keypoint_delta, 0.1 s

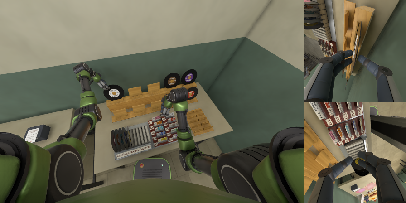R 72 650 336, -27 93 -26, 10 -24 -97, 12, tips 0 -15 145, 12 14 147, -12 14 147. L -389 664 594, 47 88 -11, -35 30 89, 12, tips 0 15 145, 12 -14 147, -12 -14 147. Base. Camera 974, 0 83 56, 100 0 0

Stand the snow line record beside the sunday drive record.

R500500500500499495500501504t500501500i500500500m500500500 L501499500498502503501499495t500500500i500500500m500500500
